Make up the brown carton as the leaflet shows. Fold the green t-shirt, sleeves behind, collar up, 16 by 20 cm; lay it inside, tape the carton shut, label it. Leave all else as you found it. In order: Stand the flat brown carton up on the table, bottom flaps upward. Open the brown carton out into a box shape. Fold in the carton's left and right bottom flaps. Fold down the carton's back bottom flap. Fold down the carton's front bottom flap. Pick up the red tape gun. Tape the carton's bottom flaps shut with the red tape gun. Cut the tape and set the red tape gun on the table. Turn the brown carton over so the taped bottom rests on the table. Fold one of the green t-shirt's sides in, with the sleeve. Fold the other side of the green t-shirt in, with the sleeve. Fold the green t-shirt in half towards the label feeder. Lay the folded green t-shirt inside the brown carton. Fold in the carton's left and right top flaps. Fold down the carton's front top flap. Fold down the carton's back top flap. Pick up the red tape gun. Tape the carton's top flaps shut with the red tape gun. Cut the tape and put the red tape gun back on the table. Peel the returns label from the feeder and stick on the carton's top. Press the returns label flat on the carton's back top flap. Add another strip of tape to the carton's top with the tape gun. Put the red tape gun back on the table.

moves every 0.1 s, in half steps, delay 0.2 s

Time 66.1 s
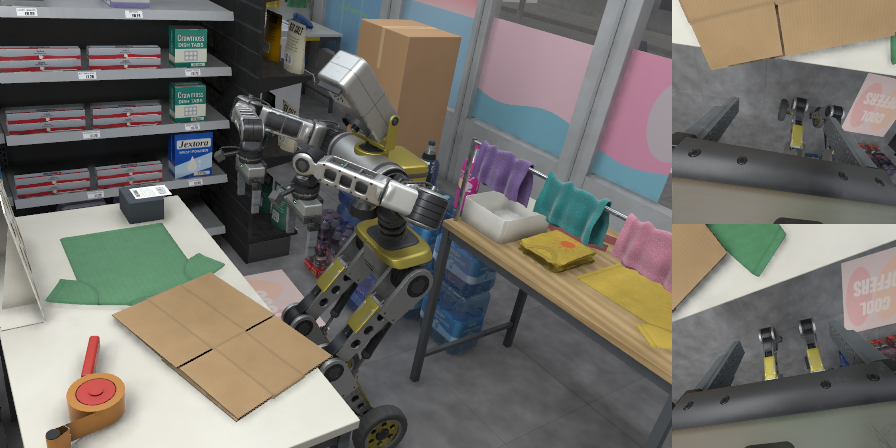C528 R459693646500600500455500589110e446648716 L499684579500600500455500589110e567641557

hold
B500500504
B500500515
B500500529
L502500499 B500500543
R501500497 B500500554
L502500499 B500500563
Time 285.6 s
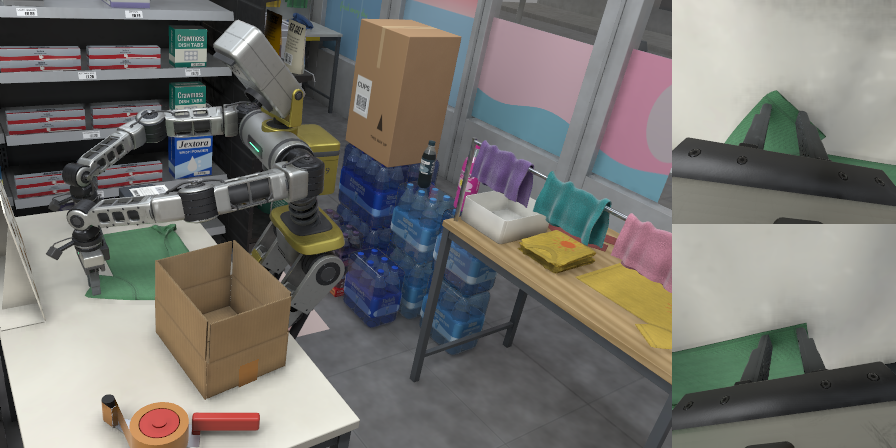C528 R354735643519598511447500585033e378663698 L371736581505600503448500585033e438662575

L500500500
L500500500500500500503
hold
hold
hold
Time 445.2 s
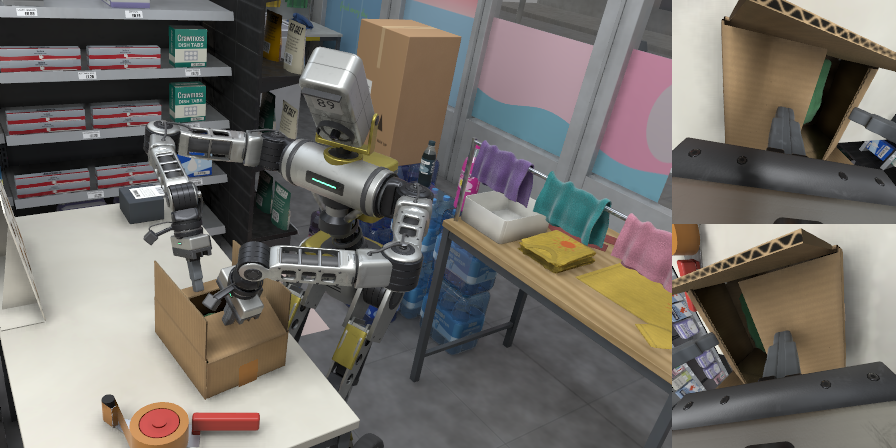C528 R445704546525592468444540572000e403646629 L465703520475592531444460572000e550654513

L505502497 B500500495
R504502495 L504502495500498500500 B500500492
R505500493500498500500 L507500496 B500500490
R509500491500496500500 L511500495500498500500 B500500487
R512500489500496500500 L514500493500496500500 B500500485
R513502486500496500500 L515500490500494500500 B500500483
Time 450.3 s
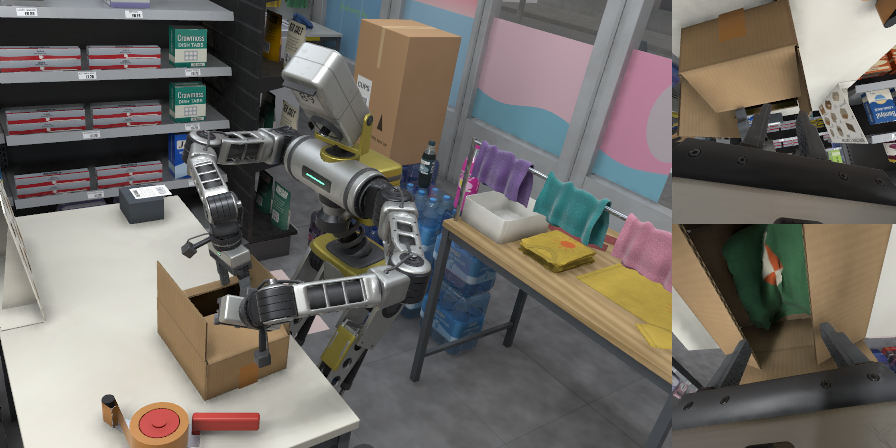C528 R467700542518598505439507579090e433642607 L467685496454564561412472462038e552654503

R502518499 L482502491523480488500
R500518500 L482502491525480487503
R501520502 L482504491525482487500
R501520502 L483504493521482489500
R502516499 L482508505512488494500
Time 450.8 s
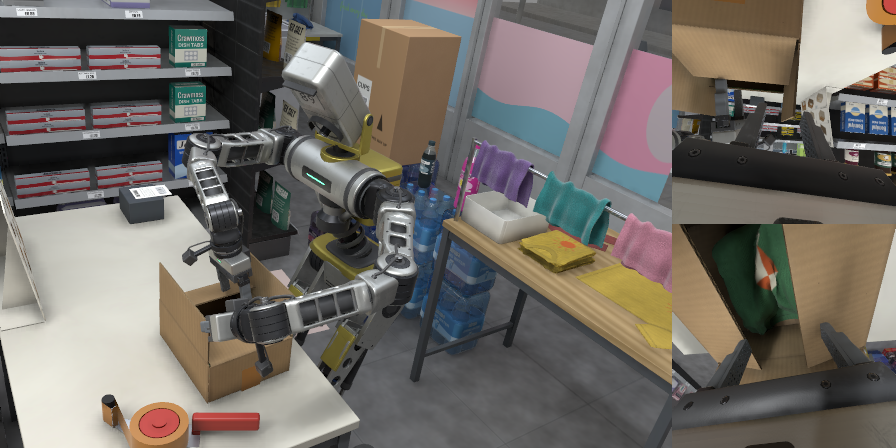C528 R467705542518598505439507579090e433644607 L462686493449555566418494442044e546656503

R502514499 L485514514
R500514500 L483516520
R500514500 L483516520500500500500
R499514498 L485516519
R501514497 L485516519
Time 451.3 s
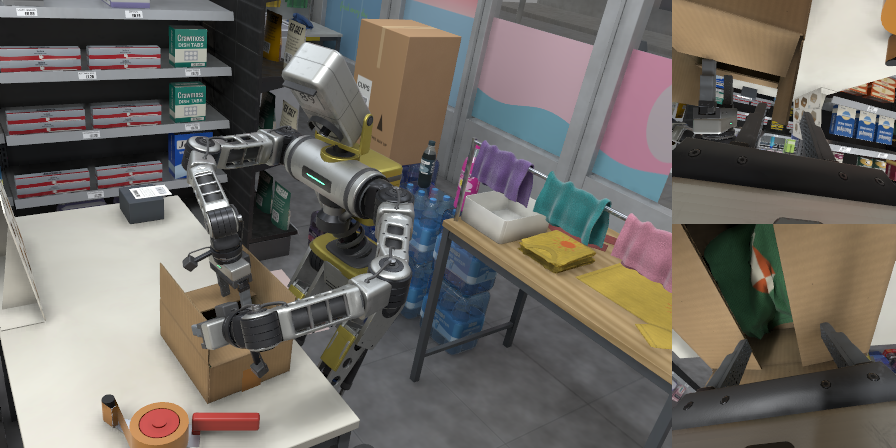C528 R467708542518598505439507579090e433646607 L458689497447553567422500438044e544658503

R501514497 L483516520
R500514500 L485516519
R500510500 L492510511
L497504504
hold
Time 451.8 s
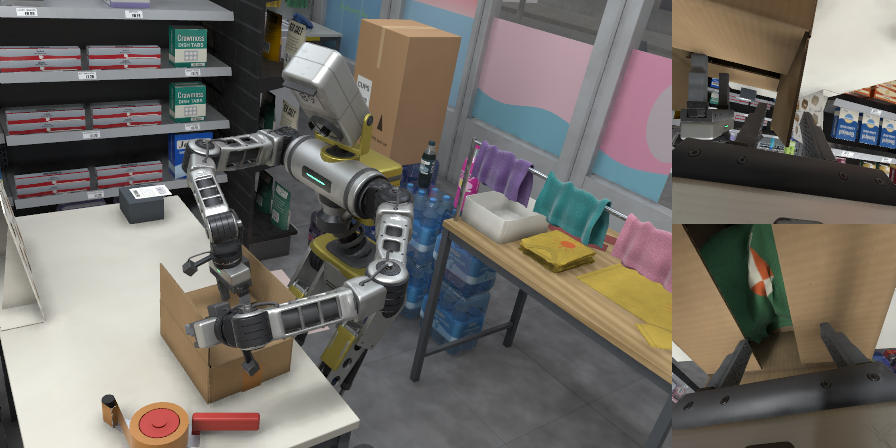C528 R467711542518598505439507579089e433647606 L454693502447553567421500438044e544660504

hold
L496502500499506498476
L494502501499510498460
L496502500500506500468
L500502500499502503500
hold
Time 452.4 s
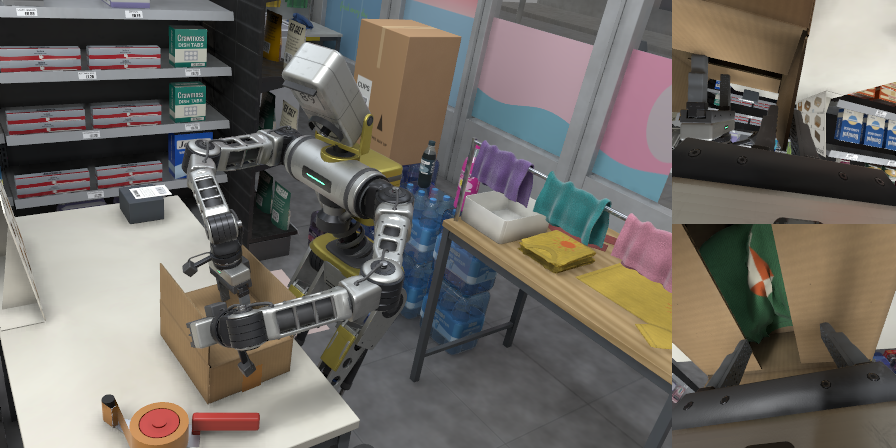C528 R467711542518598505439507579089e433647606 L453694502451553569419500442003e540660504

L501502502499500503500
L502502504495498507500
L504502507492498511500
L505502509491498514500
L504502512491498514500
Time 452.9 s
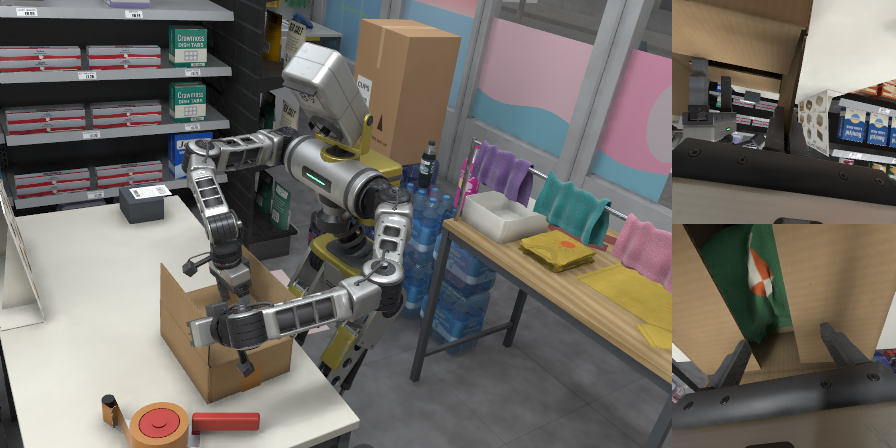C528 R467711542518598505439507579089e433647606 L454694502448553567419495442003e544660504

L505504513489496514500
L504504516489496517500
L504504516487496518500
L502506517486496521500
L505508518483496524500
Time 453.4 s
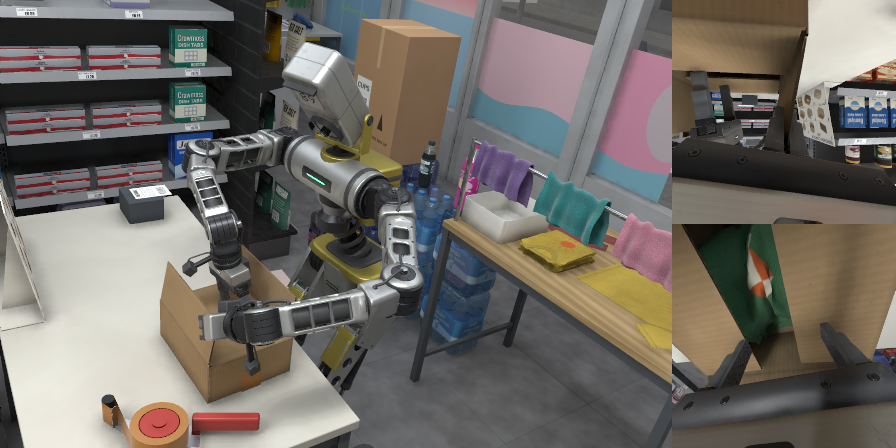C528 R467711542517598506439506579089e433647607 L456694505440552561421477443003e554661503

L507508519481496528500e552504505
L507510519479496529500e553502507
L506512517477496530500
L506514517478496532500
L506516515478496532500
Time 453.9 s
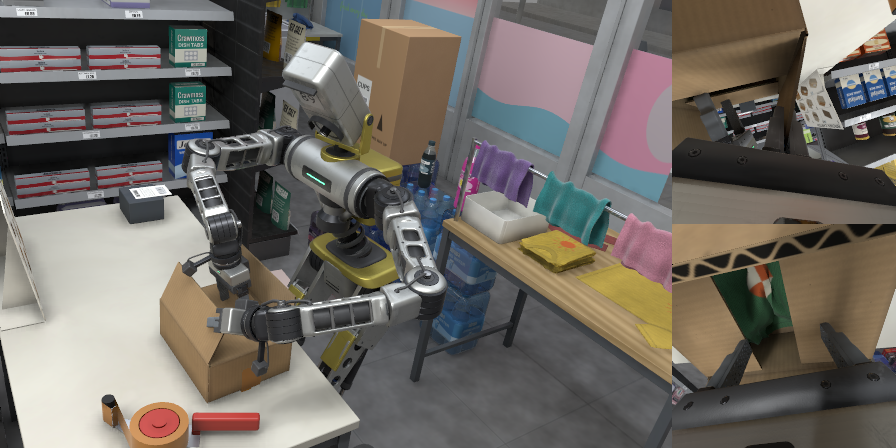C528 R467711543517598506439506579089e433647607 L460696508429546553430450449003e567663505

L506516515477496530500
L503516514477496530500
L502516513479496529500
L502516513479494529500
L501516511480494526500
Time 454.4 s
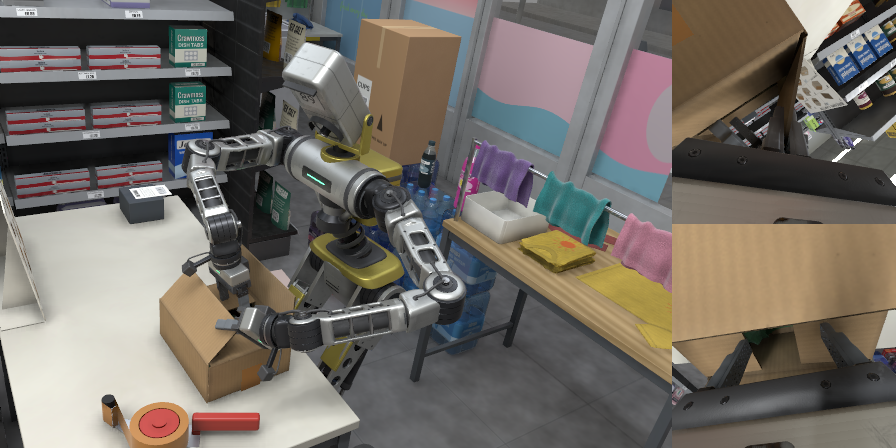C528 R466711543517598506439505579089e433647607 L463700510417534545448424462003e576668508

L498516510480496526500
L497516511481496525500
L496514509482496523500
L495508507489496514500
hold
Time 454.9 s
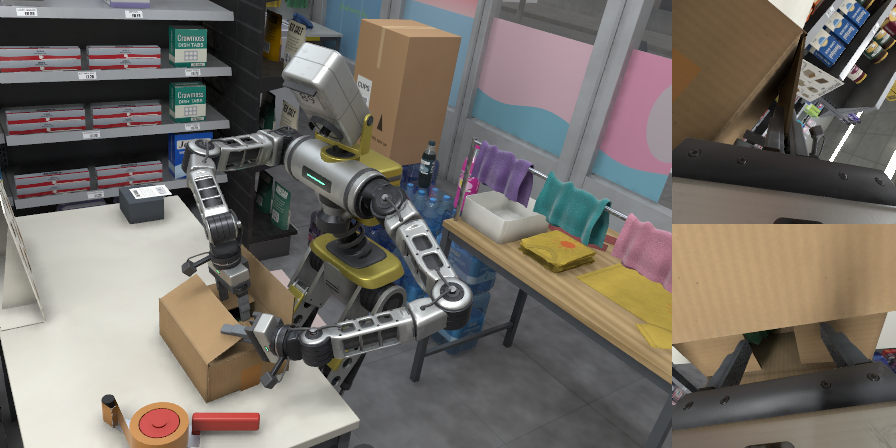C528 R466711543517598506439505579089e433647607 L465704512411521540468408477003e580673511

hold
R506498495498498496477
R508492494498498496474
R511474495496500497500
R510456497497500499470
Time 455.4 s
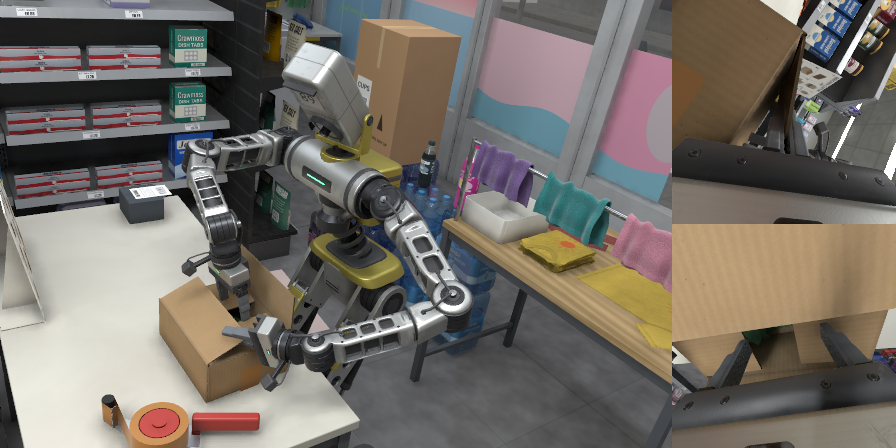C528 R467711542517598506438506578090e433647606 L465704512410519539471407479003e581674511

R510446497497500499500
R511446499497502499500
R511446503495514498471
R509446509492528497466
R506446512490532498500
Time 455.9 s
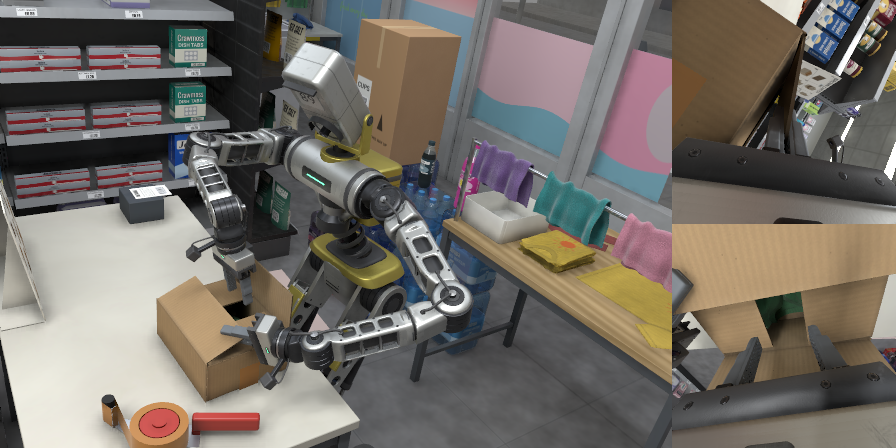C528 R470698542518598503440509579046e433640608 L464704512409519538471406479003e581674511

R505446513490532498484
R506446512490534498500e487456531
R506450512490534498500
R510468515490532498500
R513488516492532497500
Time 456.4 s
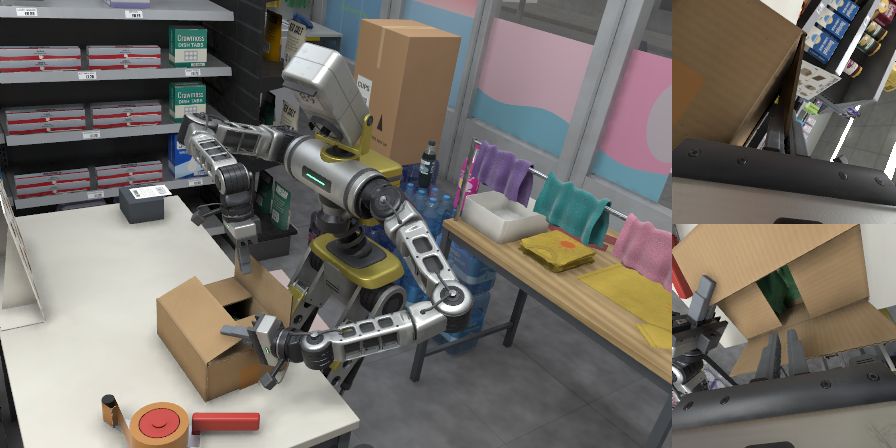C528 R471683545518598488467518593010e428629617 L464704512409519538471406479003e581674511

R513498516492534497500
R514500518490534498497
R512500519491534500500
R511498517491534500500
R513498516490532498500
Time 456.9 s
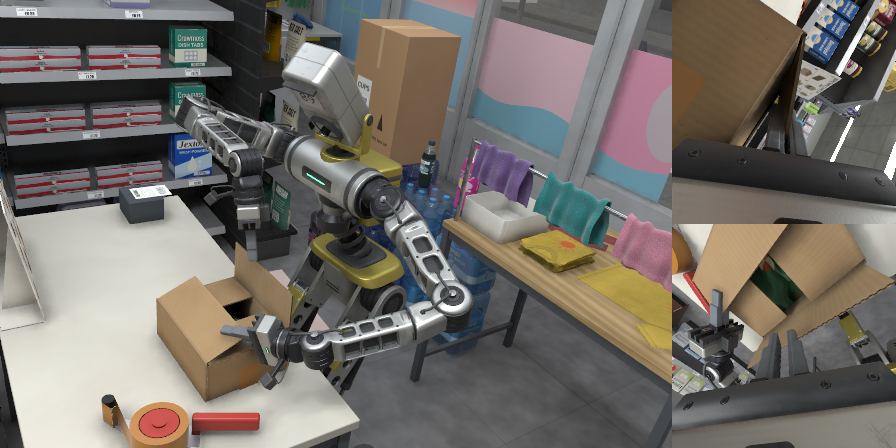C528 R475680550514595474498527596005e426623624 L464704512409519538471406479003e581674511

R514498518490532498495
R512498519490534498500e513464516
R512496519490534498500
R512496519490534498500
R511500517490534498500
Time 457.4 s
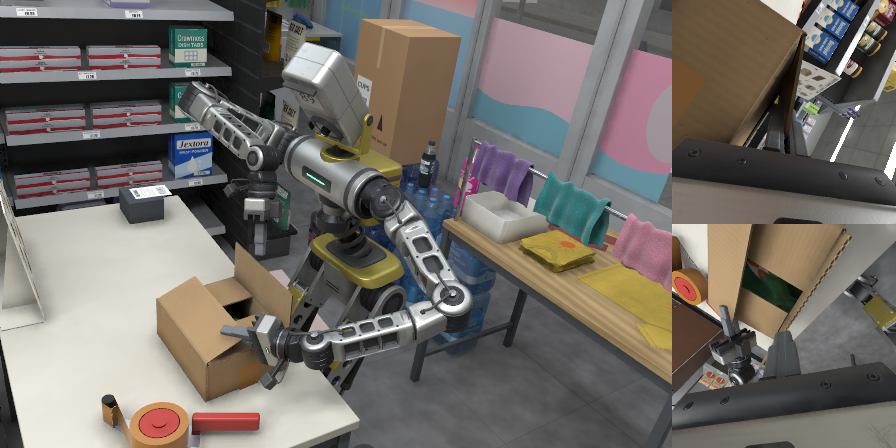C528 R478680555504592462528536589000e428614628 L464704512409519538471406479003e581674511

R505514513490534498500
R498528510490534498500
R497534508490532498500
R496534506491532500500
R495534507490534498500e527492477
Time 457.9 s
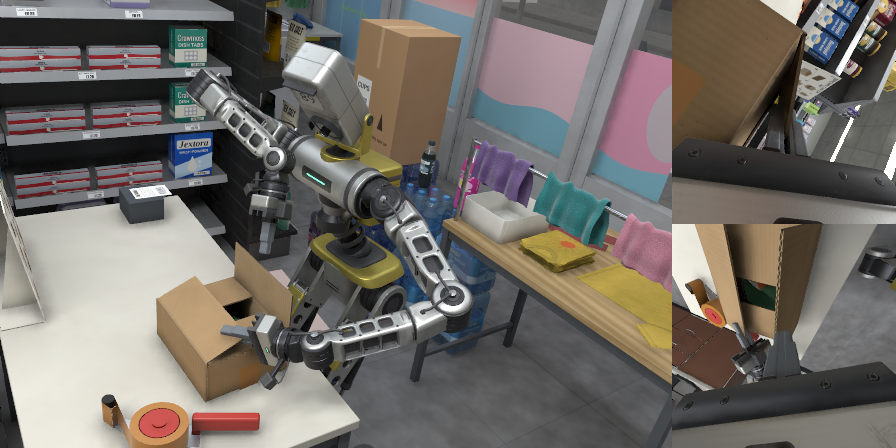C528 R480683559492588453555543572000e433609628 L464704512409519538471406479003e581674511

R496530509492532497500
R498518505495520498500
hold
hold
hold
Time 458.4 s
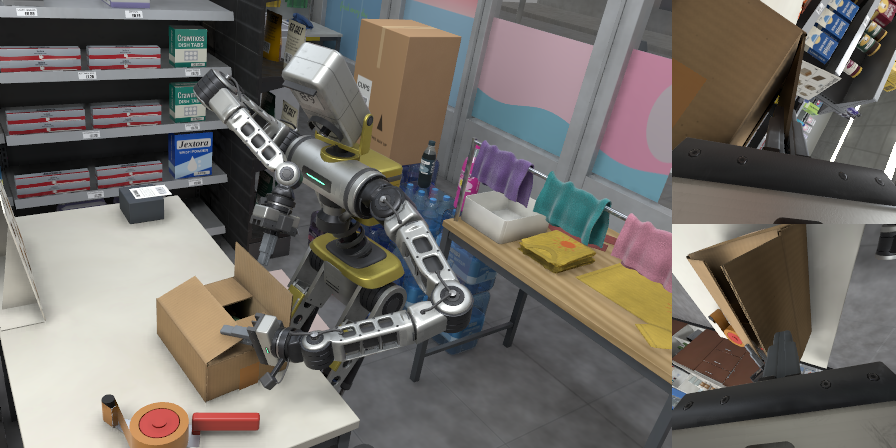C528 R479691560481585451571547553000e438608623 L464704512409519538471406479003e581674511

R485500492496500506500
R468500482491500514500
R461502477487500518500
R458506475484502522500
R453512475483502524500e515504481
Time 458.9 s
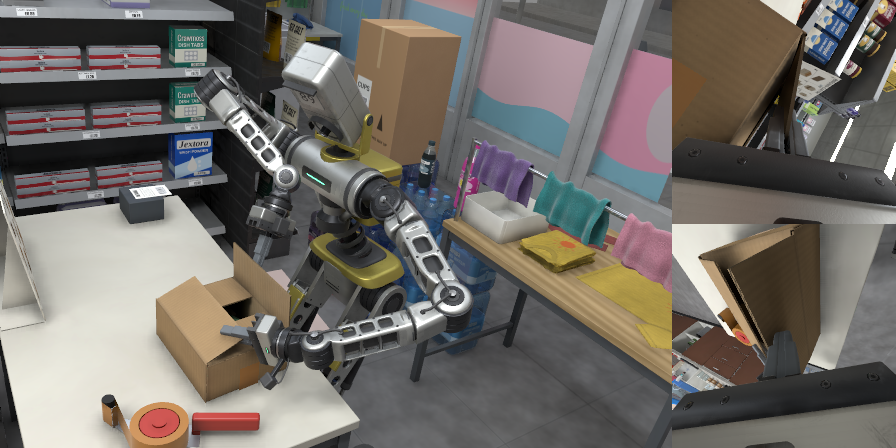C528 R473691557474580446566555550000e438608623 L464705512409519537472406479003e581674511

R452520473481502525500e516510474
R454526476481502525500e513520469
R456528475484502522500e508526467
R441524465489502517500e497526477
R429516453491502514500e488524490
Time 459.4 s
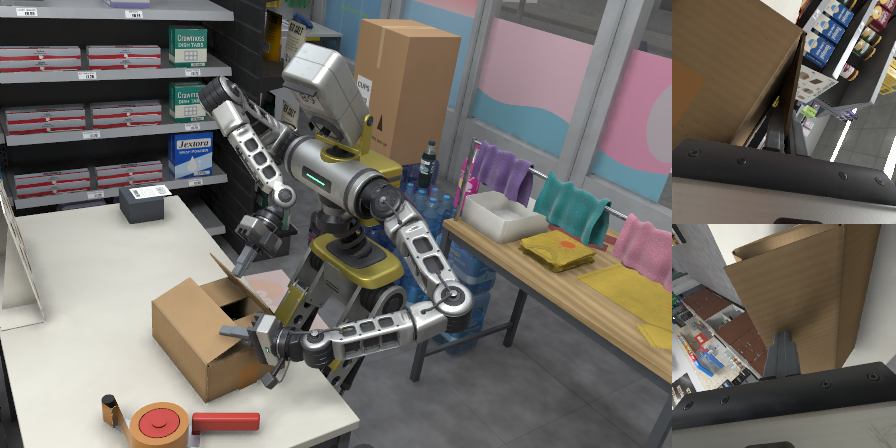C528 R463696550459562433552576539000e442612615 L464704512408519535472406478003e581674511

R430514451e483524498
R440516457497502504500e483522498
R462512474
hold
hold
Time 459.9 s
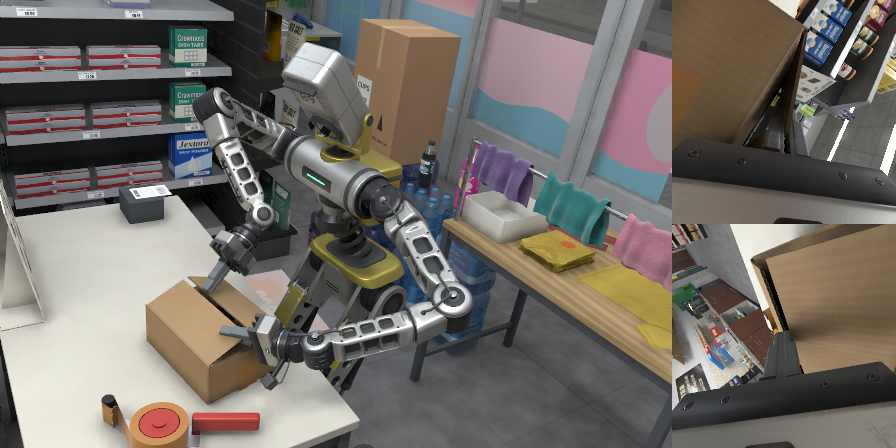C528 R448700539454556431547581535000e439617614 L464704512409517537473406477003e581674511

hold
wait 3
R499504498502498499500 L502504504494504501500
R498506496503494501500 L502504504493502504500
R497506495503494501500 L502506504491502505500
R497506495501494502500 L502506504491504505500
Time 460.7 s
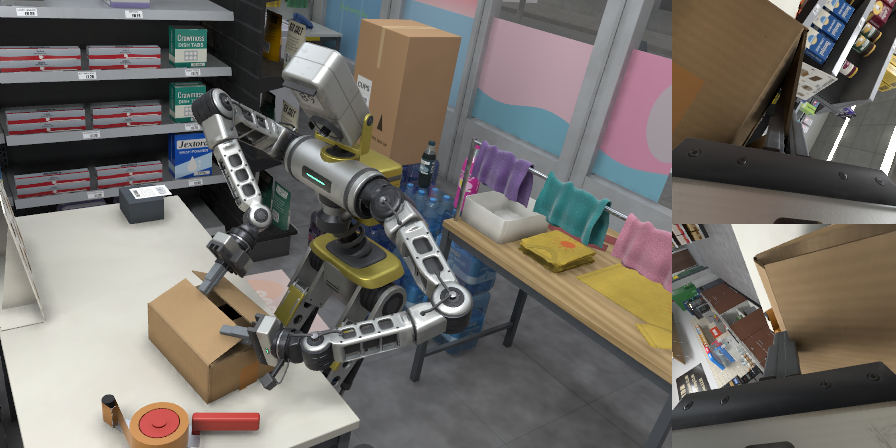C528 R448700539455557431547581536000e438617614 L464704512408517536474406478003e581677512

R495506494 L502506504491504505500
R492508493 L502508504489504505500
R489510492 L502508504489504505500
R488510490 L503510505490504507500
R488510490
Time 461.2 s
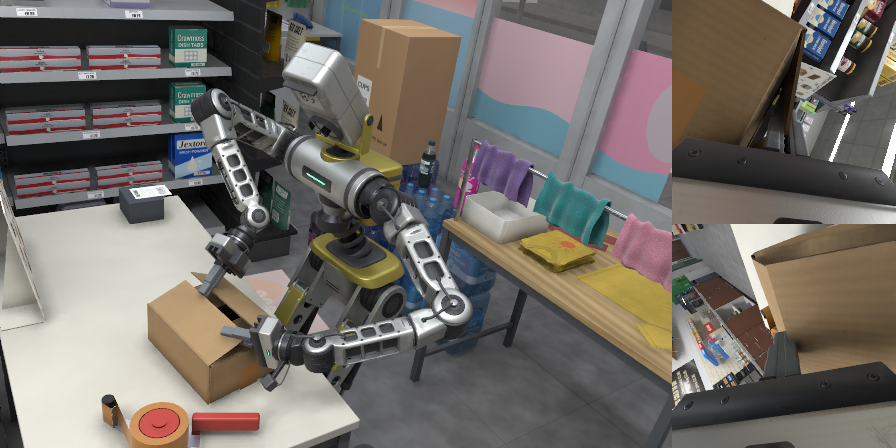C528 R448701539457557430545581539000e438618614 L464705512407514535478404483003e582683515

R489510492
R494508496
R494506496
hold
hold
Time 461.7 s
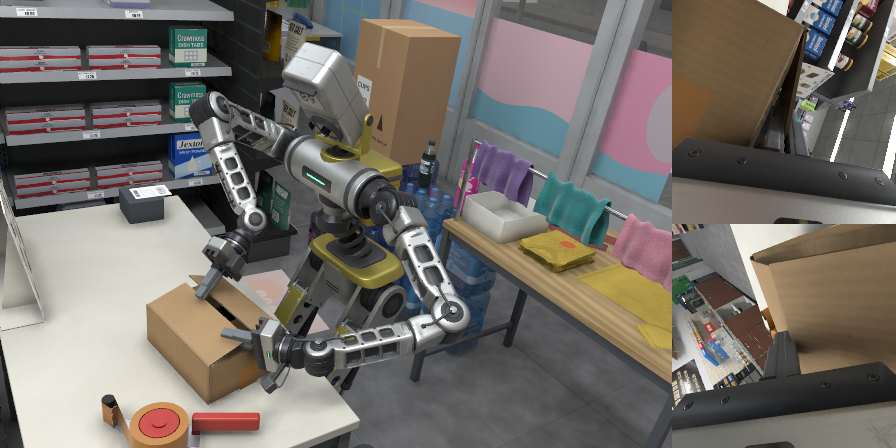C528 R446702538457557430545581538000e437619614 L464706512407512534482403485003e582686517

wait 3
R499504498
R503504501500504500500 L505500504496508497500e496504500
R506504504502506499500 L505500504496512497500
R508504507502508499500 L505502506496514497500
R508504507500508500500 L505502506496514497500e491506500
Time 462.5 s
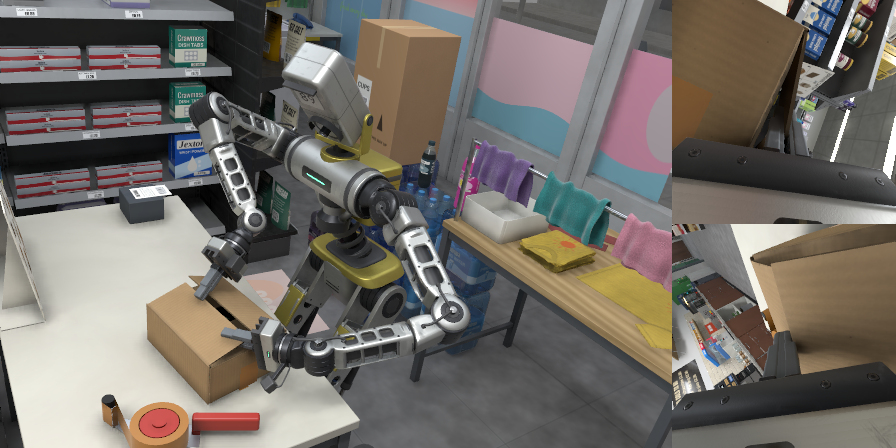C528 R446702538456557430545581537000e438619613 L464706513407512536482403485003e582687518

R508504507500508500500 L506502508496512497500e492510502
R508504507502508499500 L505502506499512498511e491508500
R507504505 Le493506499
hold
L499500498499500498500e498508505
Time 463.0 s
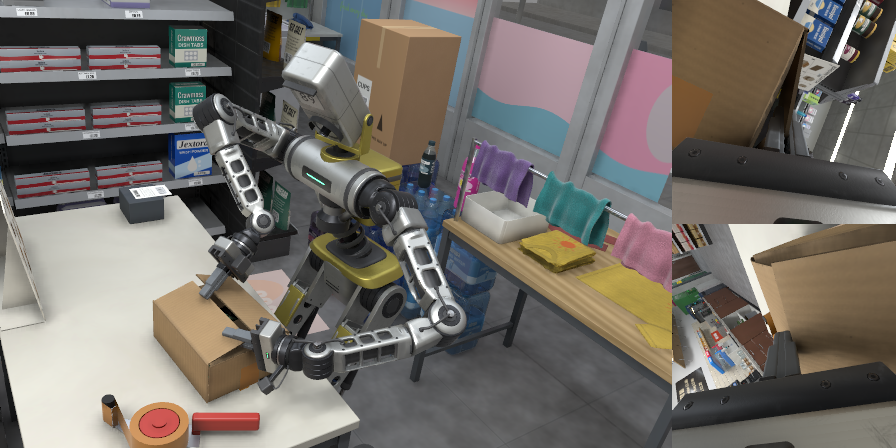C528 R448702539451557434547581534000e440619611 L465706514410512543481403486014e580690518

L503500492e500514509
L516498474e503514510
L533496454501500502500e505512511
L541494443501500502503e505512511
R503506501 L542490442500500500514e503506505
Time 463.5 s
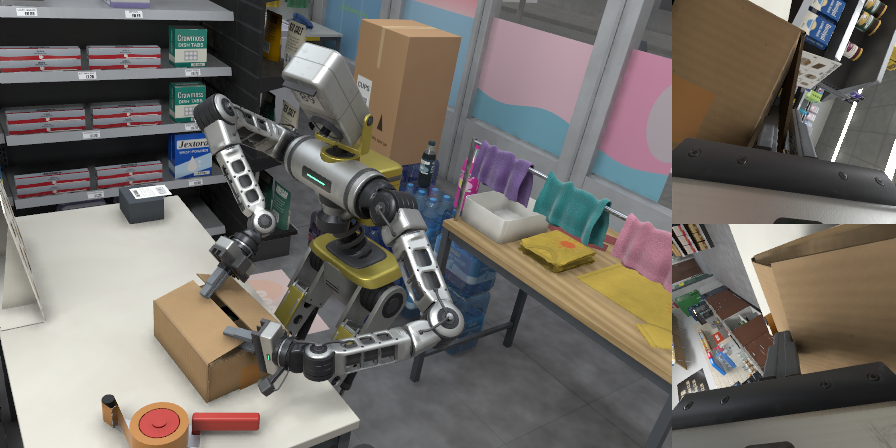C528 R448702539450557434547581534000e440619611 L468706510411513543480403487014e581693520

R502512499 L531474459
R499518498 L518460477500500500512
R499520498501498497500 L510450484500500500500
R498520496 L508448485500500500508
R501522497 L505444488
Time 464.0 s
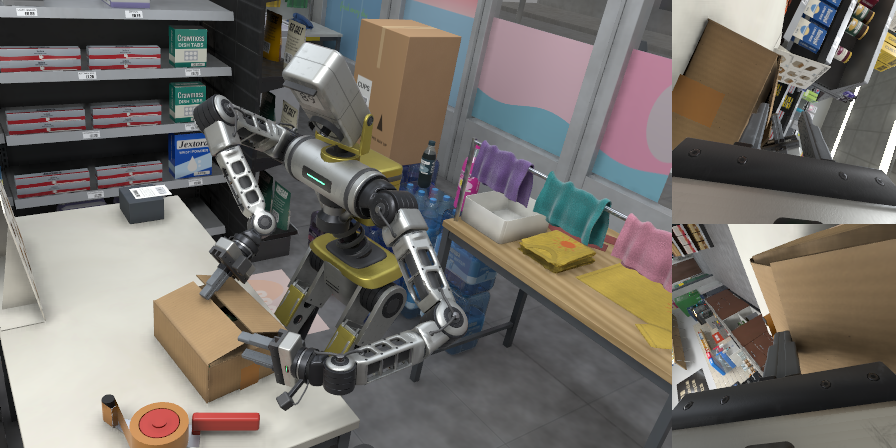C528 R448704539451557434547581534000e440621610 L476699499410512543481403487040e582690520

R501522497 L504442494500500500508
R501522497e493520495 L503438496
R499520498 L502442495
R500516500 L501466497
L501490497
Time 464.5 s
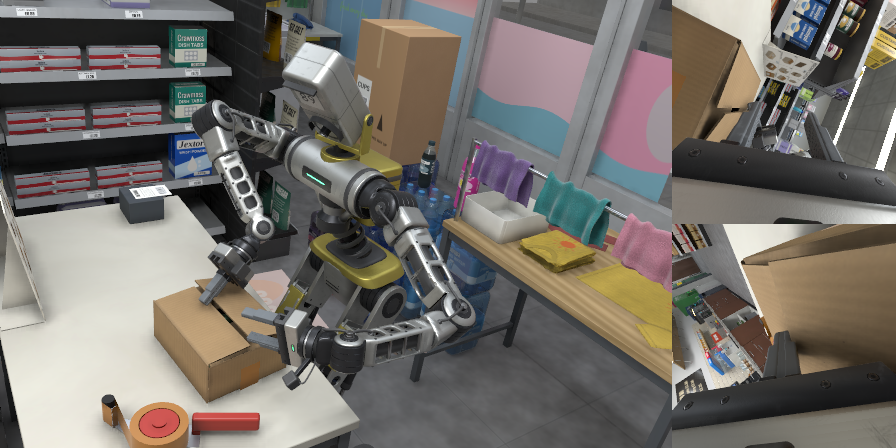C528 R448707539451557434547581535000e439624609 L478683497410512543480403487056e584683516

hold
hold
hold
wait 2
L497502499
hold
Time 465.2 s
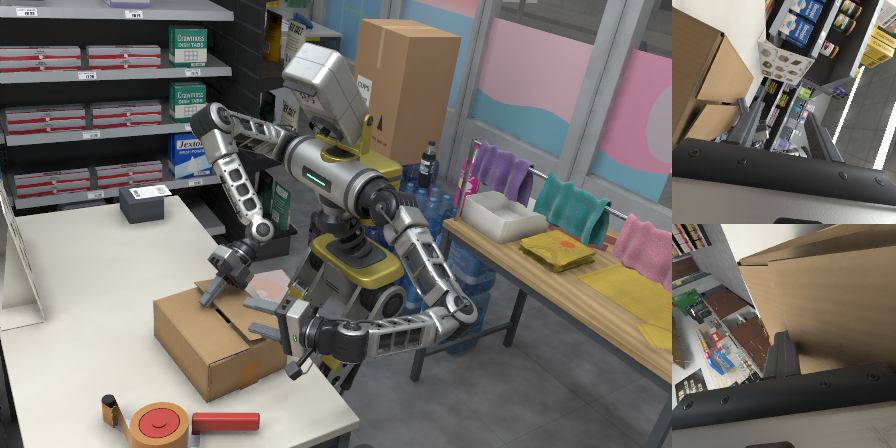C528 R448708539451557434547581534000e439624609 L478680496410512543481403487056e584683516

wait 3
L500502500502500499500
L500502500505500497500
L497504499506498495500
L497504499508498494500
L496504500512498492500
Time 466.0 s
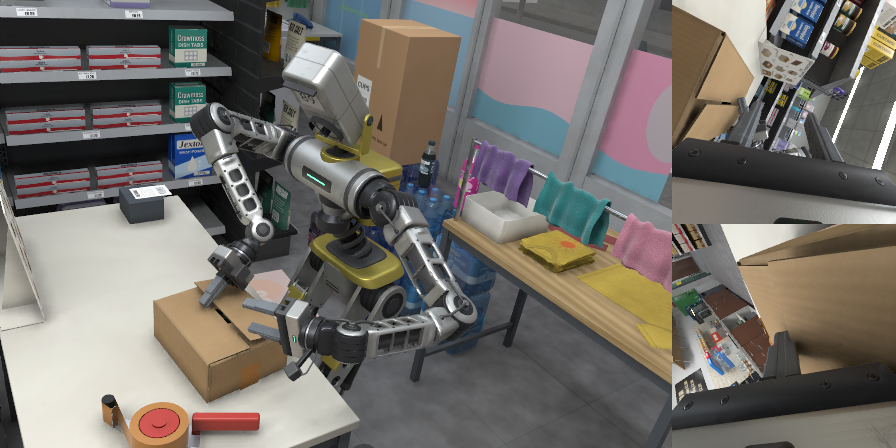C528 R448708539451557434547581534000e439624609 L478680496410512543479403484056e584683516

L495506498515498490500
L495508498516498487500
L496508500518496486500e497500499
L496508500521494485500e497500499
L494510501525494483500e496498497
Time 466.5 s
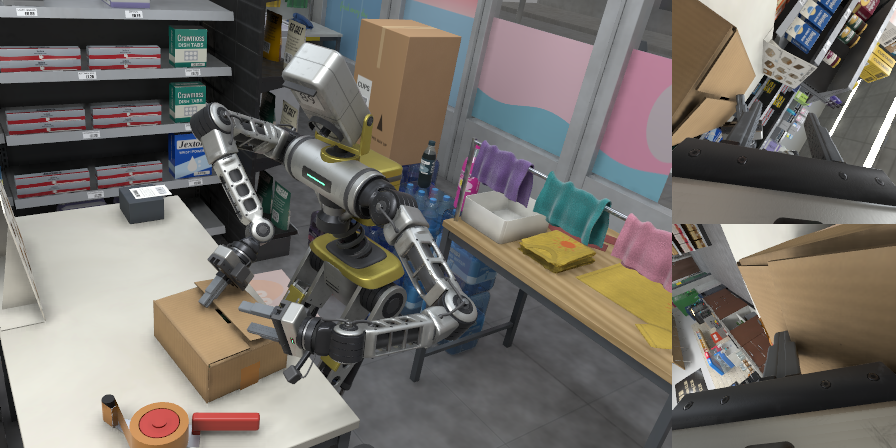C528 R448708539451557434548581534000e439624609 L477682496411516543471409472056e583682515

L493510499526494480500e494498496
L493510499527494479500e494498496
L493512499529492478500e495496496
L493512499531490477500e495496496
L493512499533490476500e493496495
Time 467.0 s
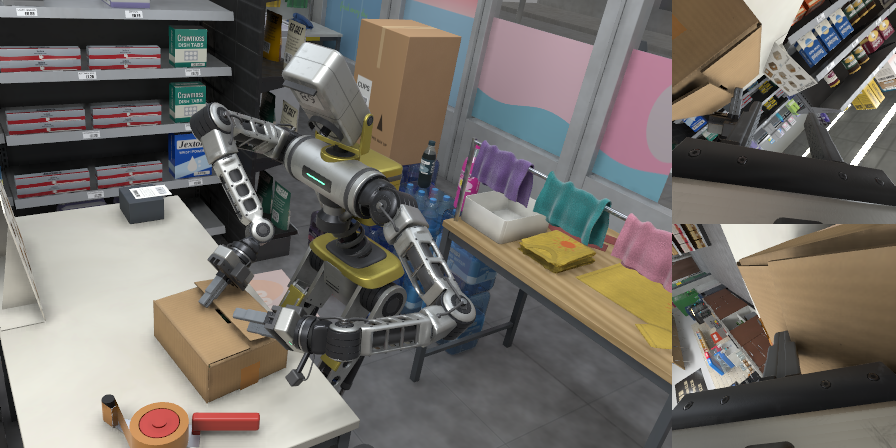C528 R448708539451557434547581534000e439624609 L475684497412521542458425449056e582681515

L490512498535488473500e493496495
L492514497537486472500e493496495
L492514497537486472500e493494495
L492516497539484471500e493494495
L492514497541482470500e495494496
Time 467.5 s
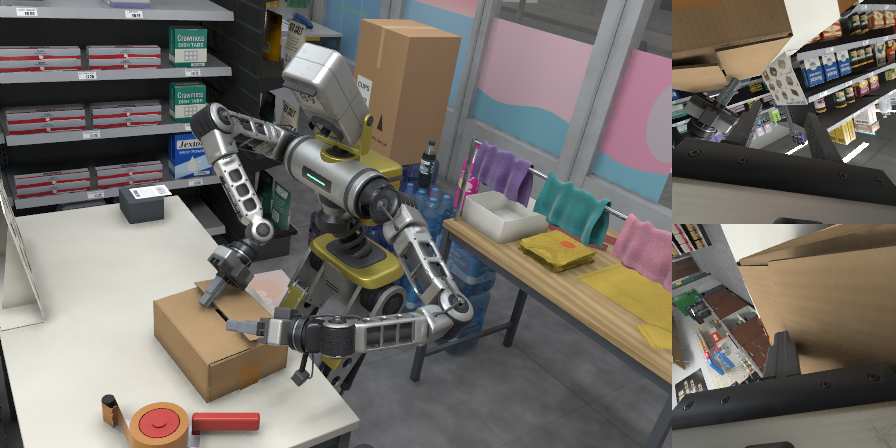C528 R448708539451557434548581534000e439624609 L473688496413529540451458424056e580680513

L492516497543480469500e495494496
L493516495543478469500e495492496
L493516495543476469500e494496496
L493514495544474468500
L493514495547474469500
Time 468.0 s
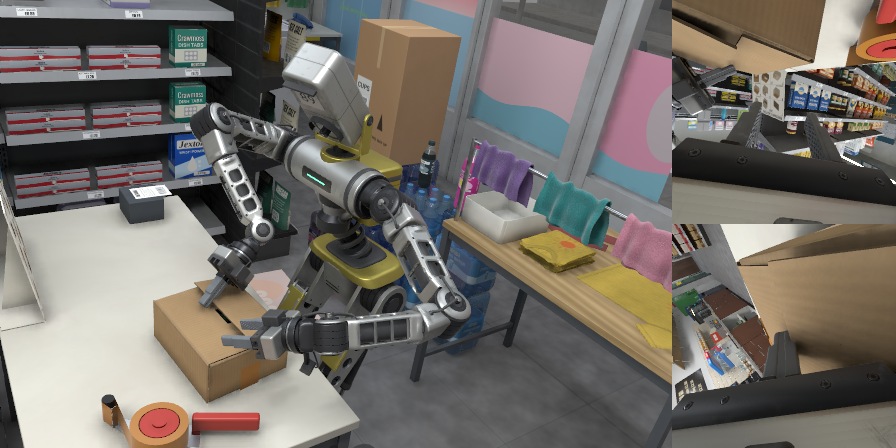C528 R448708539451557434548581534000e439624609 L471692495415538537462505408056e579678512

L494514492545472470500
L494516492544470468500
L494516492544468468500
L495514491545466470500
L495514491545464470500
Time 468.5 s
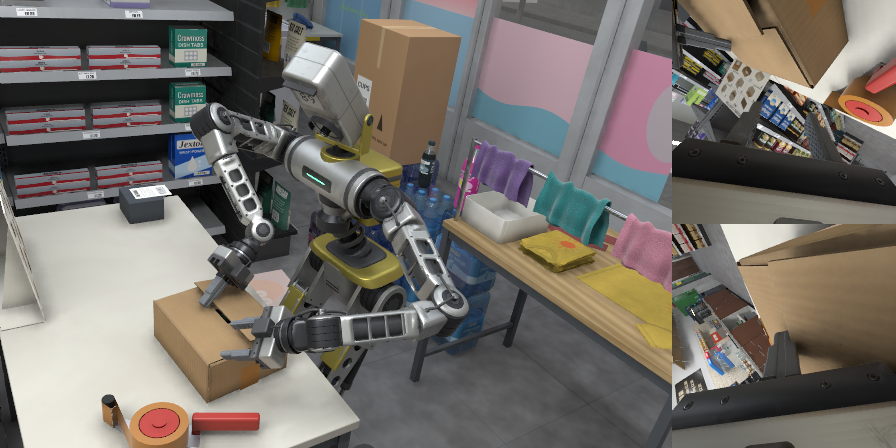C528 R448708539451557434548581534000e439624609 L469696494418547533495552415056e577676510

L496514488544462471500
L496514488544460473500
L496512488543460474500
L496512488543460474500
L496512488542458476500
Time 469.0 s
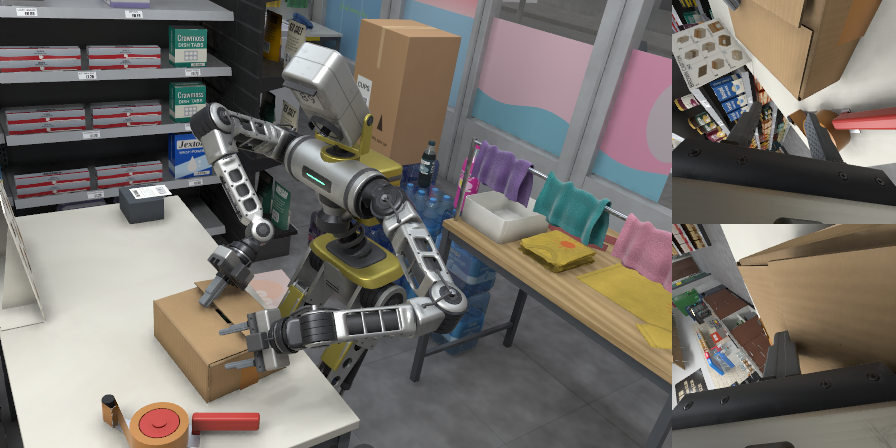C528 R448708539451557434548581534000e439624609 L468700491421556527538577449056e575673509

L498512487540458477500
L499510485541458479500
L499510485539456480500
L499508485537456481500
L500508487536456483500
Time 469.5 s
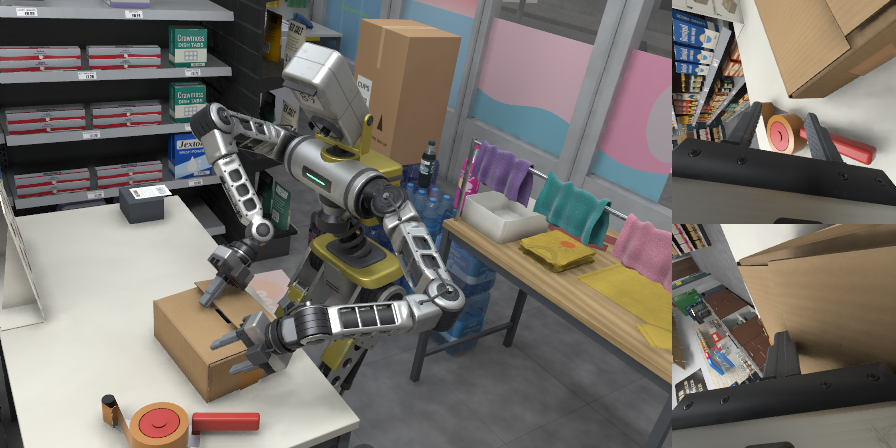C528 R448708539451557434548581534000e439624609 L468703487425563519565576501056e574671508

L500508487535458484500
L499508485533458485500
L499506485532458488500
L502506486530458489500
L503504485530458489500e498486496
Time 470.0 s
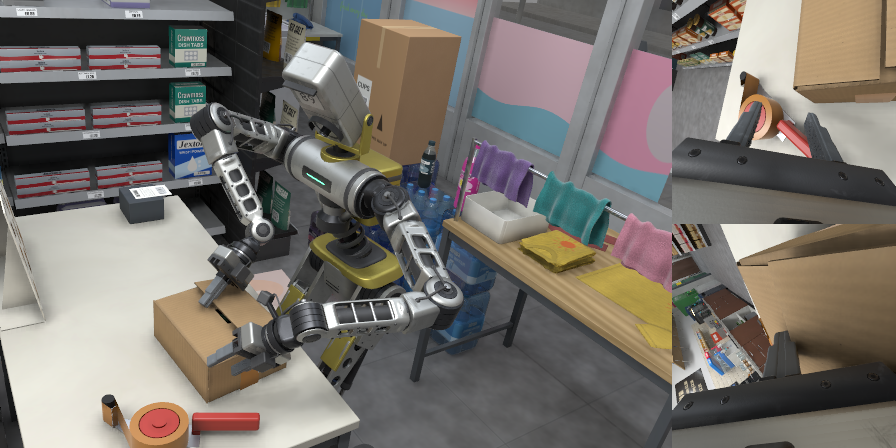C528 R448708539451557434548581534000e439624609 L468705483429569511564558551056e572670507

L502504486529460490500e498484496
L501504484526462493500e499492498
L502504486524464494500e496494497
L503504487524464494500e499492498
L501502488522466495500e499490498
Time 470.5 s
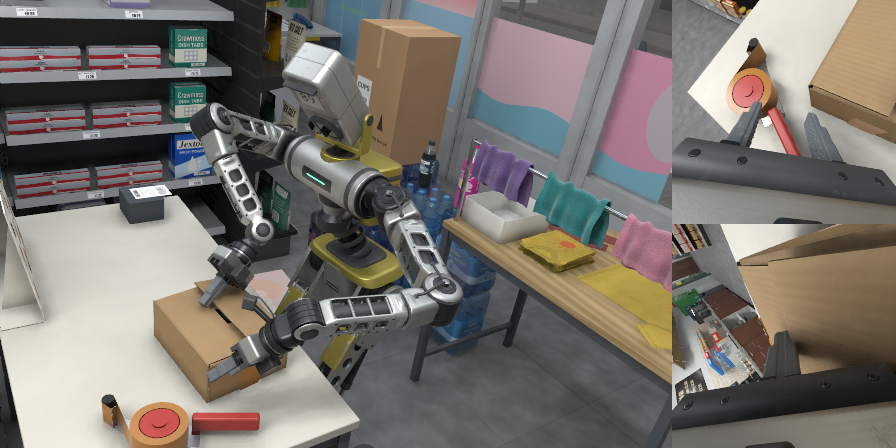C528 R448708539451557434547581534000e439624609 L468706479431573504541535584056e572667506

L501502488521470496500
L503500487518470495500
L502502490516472496500
L500502491515476499500
L500502491513478500500
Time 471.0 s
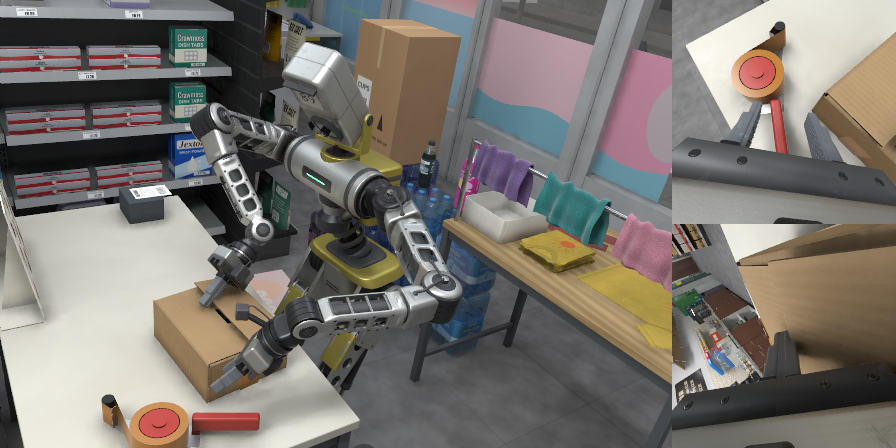C528 R448708539451557434548581534000e439624609 L469706476434575497514516598056e571665506

L500500491511480499500
L501500493509482500500
L502500495509486500500e502490499
L502502495508488498500
L500500496506490499500
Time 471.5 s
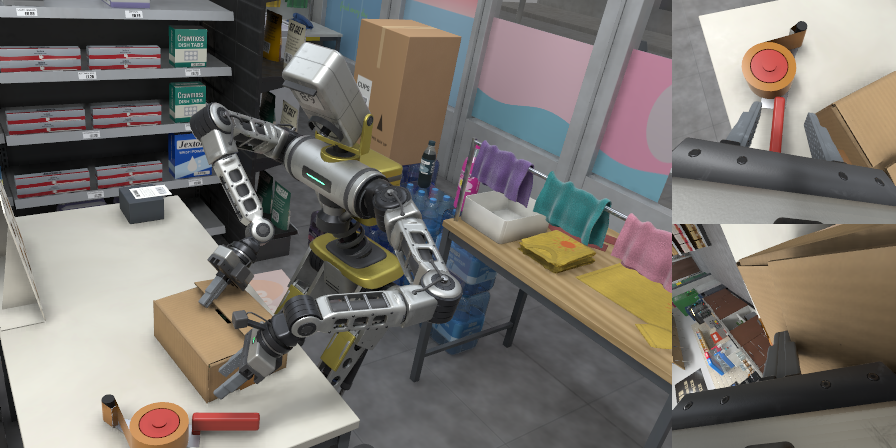C528 R448708539451557434548581534000e439624609 L469706474435576493495504600056e571664506

L501502497504492500500
hold
hold
L499500498
hold
